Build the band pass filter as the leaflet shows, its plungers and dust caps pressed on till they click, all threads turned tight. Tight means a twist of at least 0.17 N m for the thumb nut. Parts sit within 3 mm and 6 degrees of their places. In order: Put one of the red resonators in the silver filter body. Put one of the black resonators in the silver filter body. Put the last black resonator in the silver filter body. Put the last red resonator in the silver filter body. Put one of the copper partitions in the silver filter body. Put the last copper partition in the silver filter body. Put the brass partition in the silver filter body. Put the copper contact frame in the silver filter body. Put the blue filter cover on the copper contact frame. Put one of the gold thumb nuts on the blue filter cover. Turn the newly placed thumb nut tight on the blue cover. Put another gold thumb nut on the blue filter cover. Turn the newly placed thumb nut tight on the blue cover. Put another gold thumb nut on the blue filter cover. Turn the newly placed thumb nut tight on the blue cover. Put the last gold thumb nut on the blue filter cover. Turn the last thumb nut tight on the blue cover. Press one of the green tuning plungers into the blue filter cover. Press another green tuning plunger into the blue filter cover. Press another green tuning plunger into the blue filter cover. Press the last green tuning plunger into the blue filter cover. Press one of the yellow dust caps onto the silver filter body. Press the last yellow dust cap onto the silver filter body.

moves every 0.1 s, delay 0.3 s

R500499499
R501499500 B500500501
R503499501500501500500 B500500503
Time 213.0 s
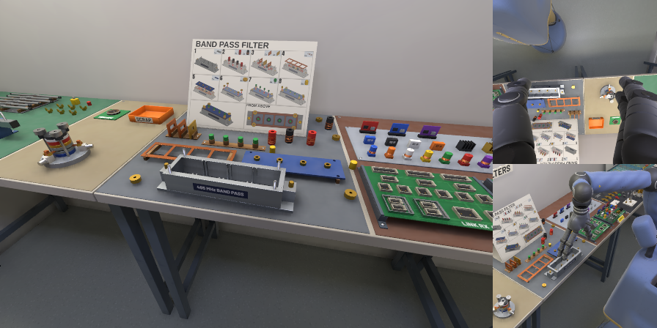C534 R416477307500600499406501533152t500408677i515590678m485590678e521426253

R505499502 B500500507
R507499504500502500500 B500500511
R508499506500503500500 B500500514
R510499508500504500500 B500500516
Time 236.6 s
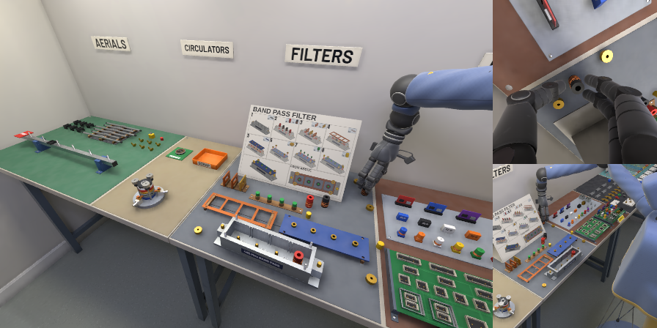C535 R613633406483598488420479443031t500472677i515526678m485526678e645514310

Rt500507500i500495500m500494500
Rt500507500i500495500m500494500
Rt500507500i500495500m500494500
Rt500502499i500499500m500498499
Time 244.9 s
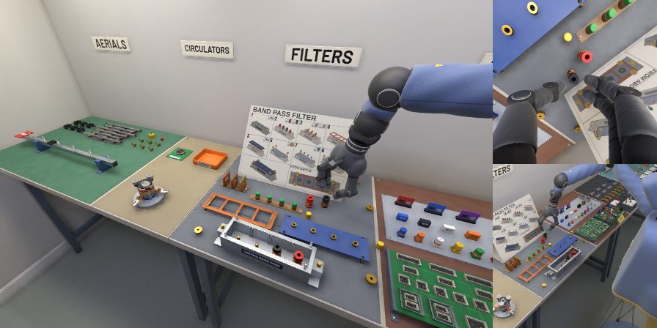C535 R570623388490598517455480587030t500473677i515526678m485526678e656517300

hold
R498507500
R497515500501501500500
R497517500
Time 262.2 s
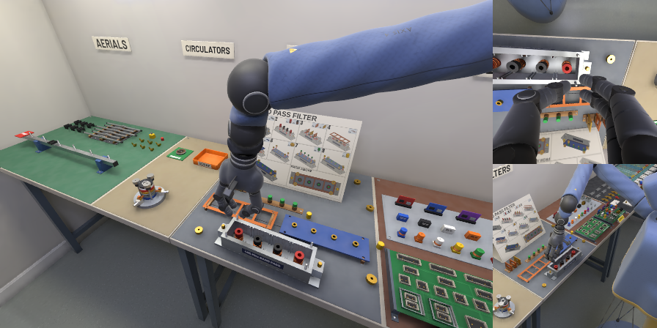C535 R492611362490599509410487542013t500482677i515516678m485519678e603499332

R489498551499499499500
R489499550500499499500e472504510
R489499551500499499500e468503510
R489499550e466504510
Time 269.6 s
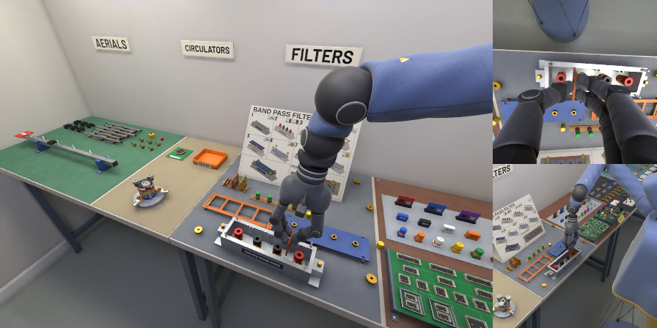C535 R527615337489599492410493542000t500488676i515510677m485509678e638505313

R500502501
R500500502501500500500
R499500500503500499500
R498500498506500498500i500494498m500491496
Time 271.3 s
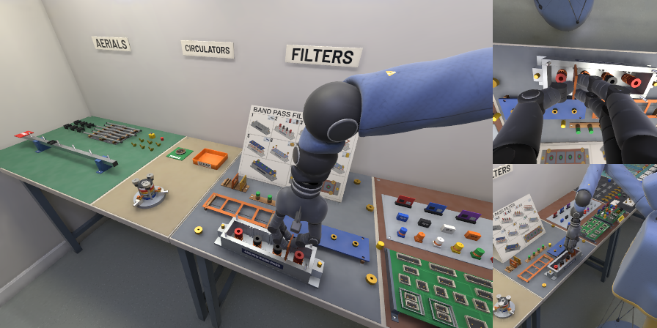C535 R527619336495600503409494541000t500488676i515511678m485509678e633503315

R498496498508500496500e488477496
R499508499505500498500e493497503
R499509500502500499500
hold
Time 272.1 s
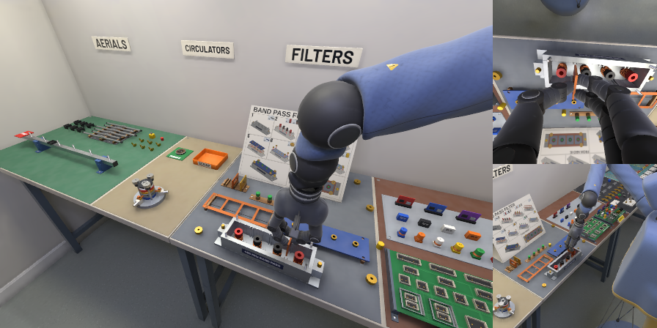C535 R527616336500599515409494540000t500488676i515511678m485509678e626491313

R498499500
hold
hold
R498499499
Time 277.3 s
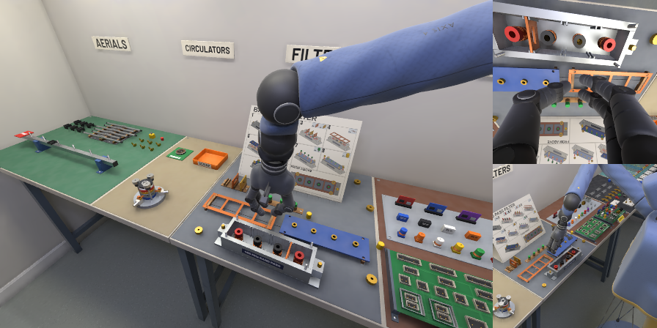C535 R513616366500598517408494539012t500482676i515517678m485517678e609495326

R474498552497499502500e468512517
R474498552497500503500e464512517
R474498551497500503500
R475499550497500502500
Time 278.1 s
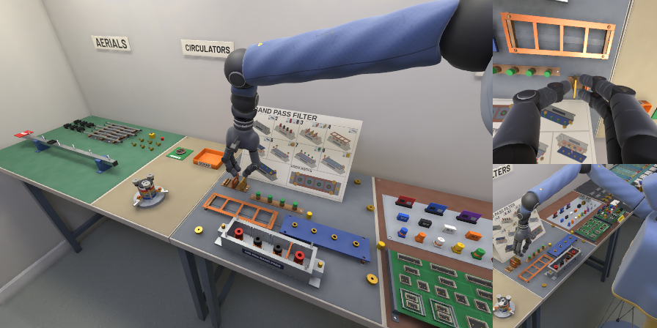C535 R492615410494600503408493539013t500482676i515517678m485517678e578505340

R500511499
hold
hold
hold
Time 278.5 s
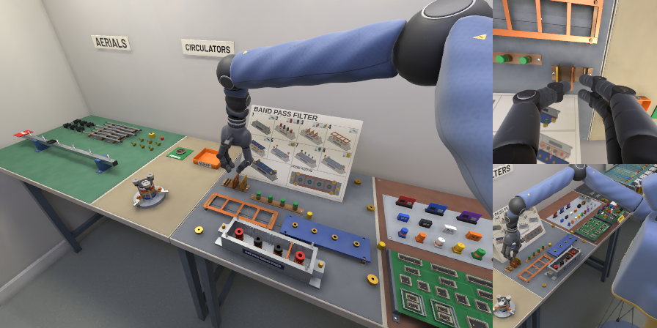C535 R488622417493600502408493539013t500482676i515517678m485517678e573510343

hold
hold
hold
hold
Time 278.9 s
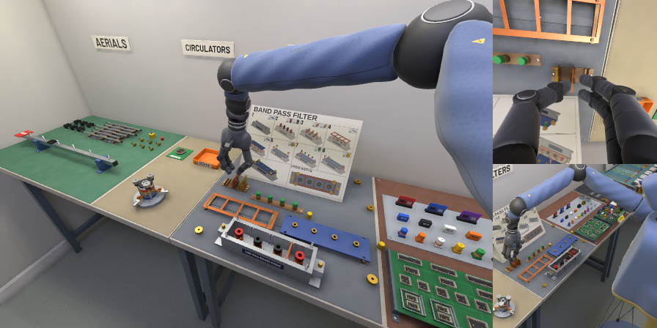C535 R488622418493600503408493539013t500482676i515517678m485517678e573510343

hold
R501507498500501500500e498504502
R501515498
R501517499500501499500
R501513500
R499508499
R499504498
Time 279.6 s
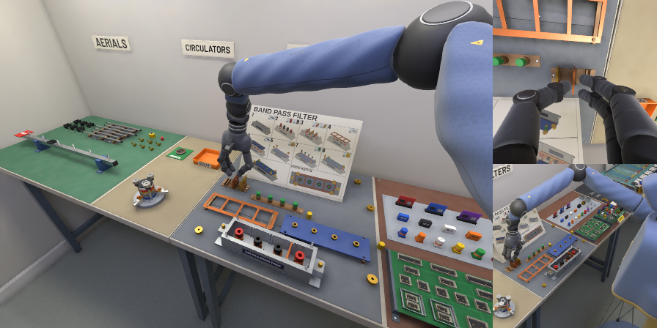C535 R489627417493600503409493540013t500482676i515517678m485517678e573512344

R499501499
hold
R499499499t500504500i500497500m500496500
Ri500496500m500495500
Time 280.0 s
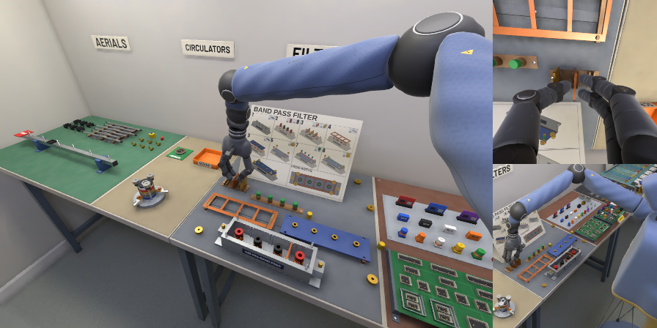C535 R489630417494600503409494540013t500482676i515517678m485517678e573514344

Rt500505500m500495500
Rt500505500i500496500m500495500
Rt500504500i500496500m500495500
Rt500499500i500496500m500499499
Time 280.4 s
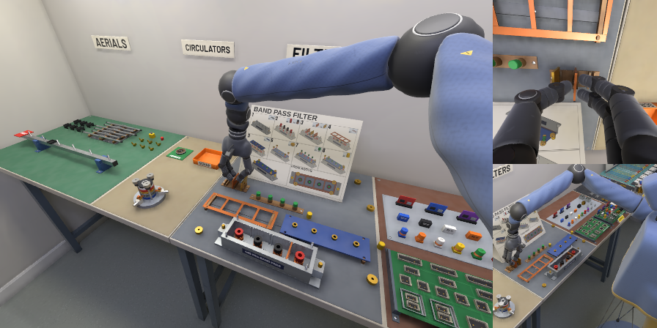C535 R489630417494600503409494540006t500485676i515514678m485513678e573514344

Rt500502499i500499500m500498499
Rt500506497i500498499m500495498
Rt500511496i500496498m500493498
Ri500494497m500492497
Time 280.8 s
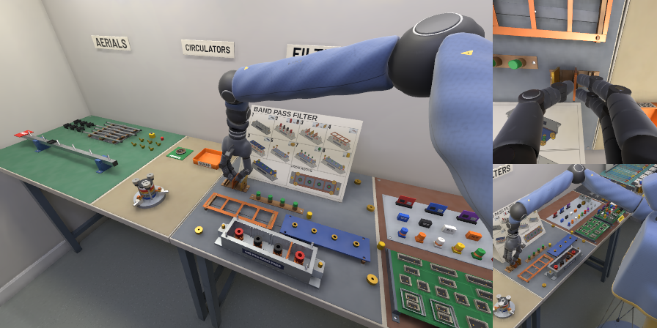C535 R489630417494600503409493540002t500486677i515511678m485511678e573514344

hold
Rt500509496
hold
Rm500492497
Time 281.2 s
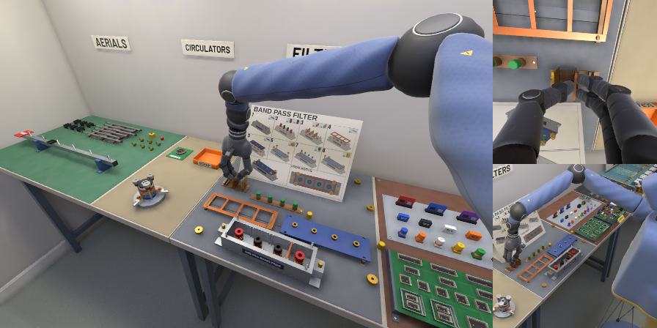C535 R489630417494600503409493540000t500489676i515511678m485511678e573514344

hold
R499498499
R499492499
R500483499
R500472498
R500465494499500500500
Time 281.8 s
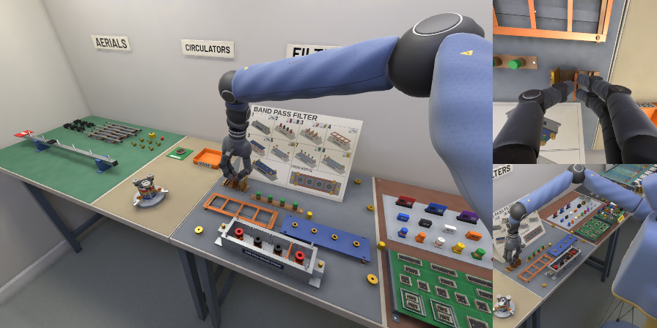C535 R489629417494600503409493540000t500489676i515511678m485511678e573513344

R502462483498500500500e507478491
R505464469498500500500e516476488
R508477456497501500500e525484489
R509489448496501500500e530492490
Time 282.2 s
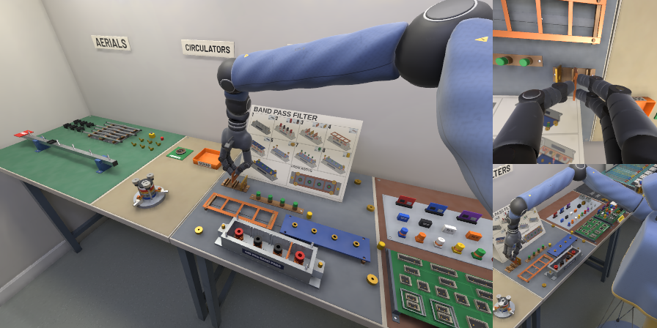C535 R489618416494600502409493540000t500489676i515511678m485510678e575505341

R510496446496500500500e528490489
R509499445496500500500e524482485
R509499443496500500500e524486486
R509499443496501500500e526495489
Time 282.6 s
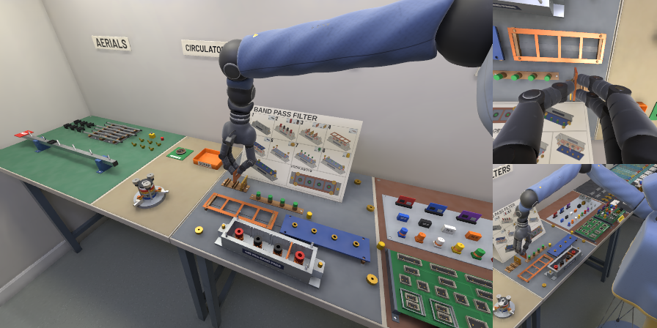C535 R492610397494600499409495541000t500489676i515511678m485510678e587498336

R509500444495501500500e526501492
R509501445495500500500e524503493
R508503447496500500500e523504493
R507506451496500500500e520506495
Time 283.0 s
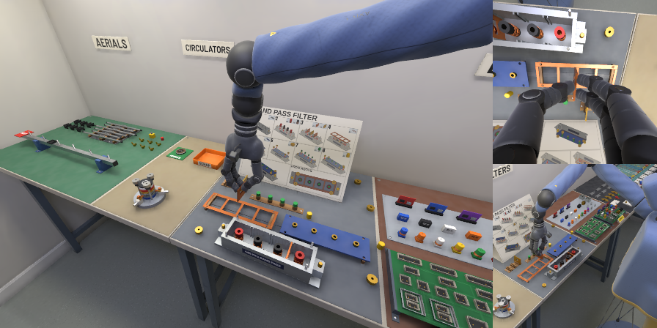C535 R497609373494600495409496542000t500489676i515511678m485510678e599494330

R504511466
R502514482
R500511494
R499504498
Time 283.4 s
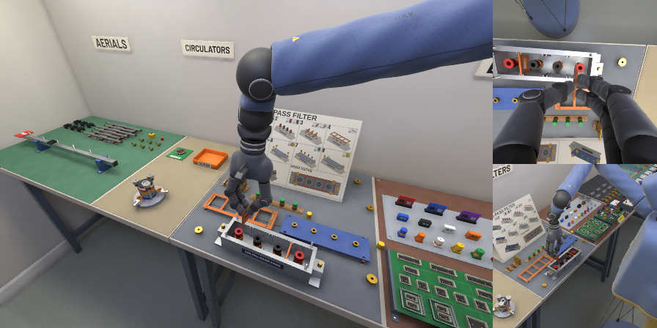C535 R500611352493599491409498542000t500489676i515511678m485510678e606495328

hold
hold
R498502498501500501500
R498504499502499502500
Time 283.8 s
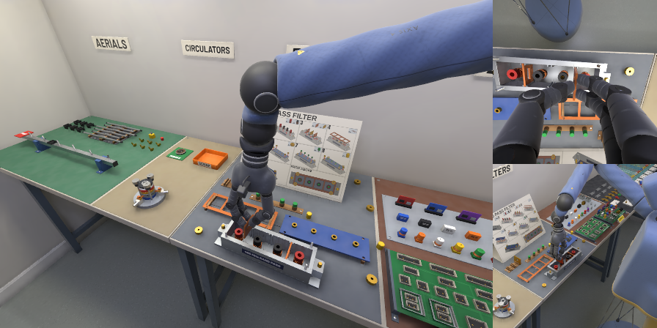C535 R501615350493599490409498542000t500489676i515511678m485510678e607497328

R499505499502499501500
R499504500
R499502501
R499500502
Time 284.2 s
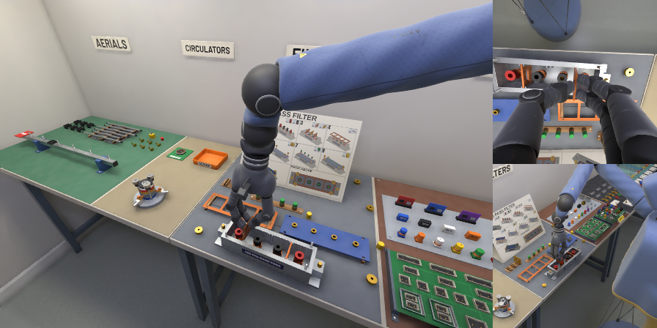C535 R501617350492599492409496542000t500489676i515511678m485510678e608499329

R499500500503500499500
R498501497505500498500
R497501495507500496500
R496502495508500496500
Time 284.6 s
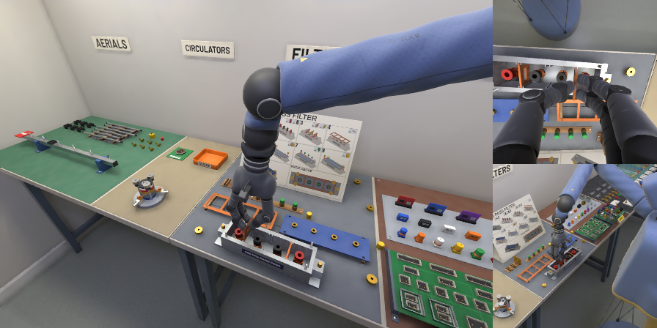C535 R501618350492599492409496542000t500489676i515511678m485510678e608499329

R497503497506500497500
R499504498
R499502499
hold
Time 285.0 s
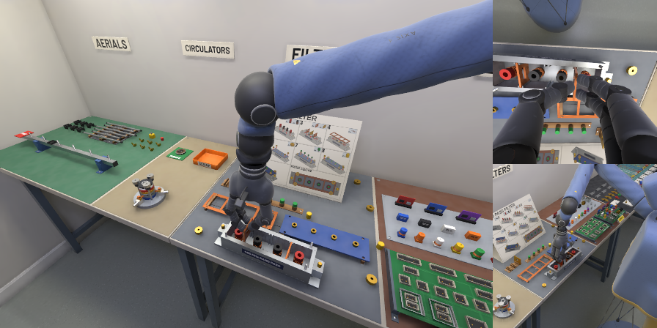C535 R500619349497600503409496541000t500489676i515511678m485510678e604497330

hold
hold
hold
hold
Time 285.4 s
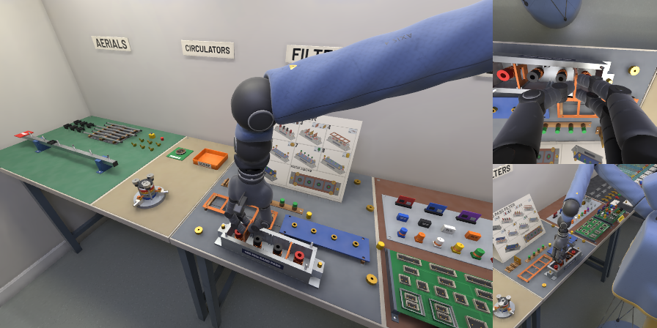C535 R500620349497600503409496541000t500489676i515511678m485510678e603497330

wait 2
R498502499
R498506499
R499509499e500507503
R499509499e501505502
R499507499
R499504499t500506498i500495498m500494498
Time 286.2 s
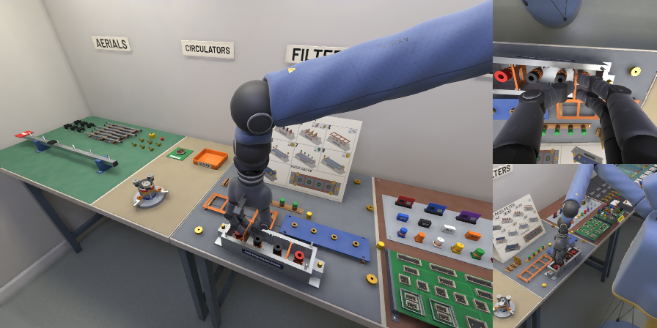C535 R500623349498600503409496541000t500489676i515511678m485510678e603498331

R498502499t500502499i500498499m500498499
Rt500499500i500501500m500501500
Rt500498500i500502500m500502500
Rt500497500i500503500m500503500
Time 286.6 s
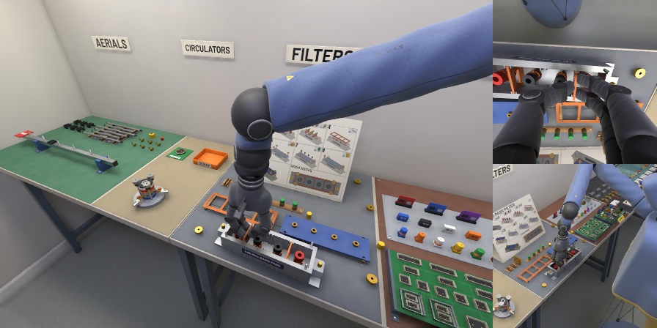C535 R500625349497600503409496541001t500488677i515512678m485511679e602499331

Ri500503500m500503500
R499499500t500497500i500501500m500503500
Ri500501500
hold
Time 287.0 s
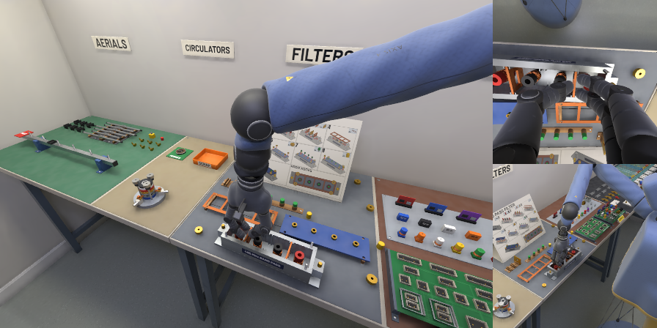C535 R500625349497600503409496541006t500485677i515514678m485514679e602499331

hold
hold
hold
R499490499
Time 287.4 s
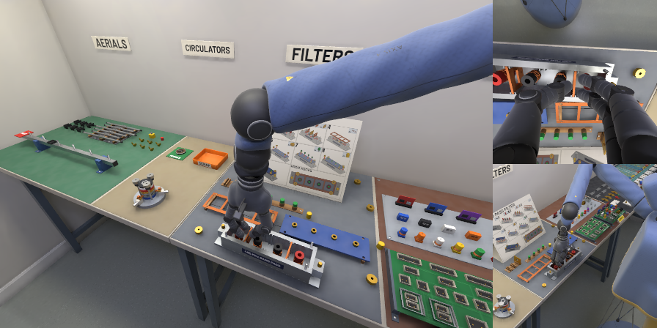C535 R500625349497600503409496541009t500484677i515515678m485515679e602499331

R499482502t500498500i500502500m500502499
R498479514
R497482528m500501500e499492497
R496487543499500501500e495497501
R496493553e492503505
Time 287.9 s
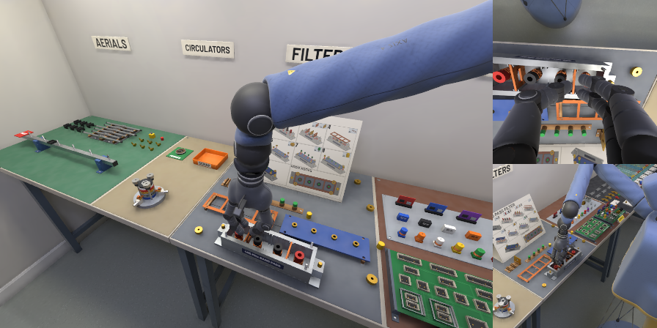C535 R500620350497600504409496541011t500483677i515516678m485516678e603496330

R496497557500499501500e488507508
R496498557e485507509
R496497556e482506509
R495497557502500501500e480507510
